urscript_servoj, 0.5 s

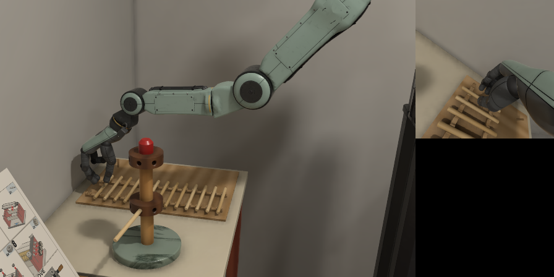R joints 6 32 51 5 -50 -8, 768 -43 59, -7 1 -100, 100 0 -7, 15, tips 19 39 149, 31 73 150, 8 73 150, -13 48 79. Torso joints 783. Camera 246 1213 712, 15 -92 -36, -98 -17 3
servoj([0.1082, 0.5668, 0.8841, 0.0811, -0.8792, -0.1381])
rq_move(223)
set_thumb([0.019, 0.039, 0.149])
set_index([0.031, 0.073, 0.150])
set_middle([0.008, 0.073, 0.150])
set_ring([-0.013, 0.048, 0.079])
set_torso([0.783])

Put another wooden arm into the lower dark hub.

servoj([0.1077, 0.6090, 0.7238, 0.0854, -0.7670, -0.1560])
rq_move(222)
set_index([0.030, 0.073, 0.151])
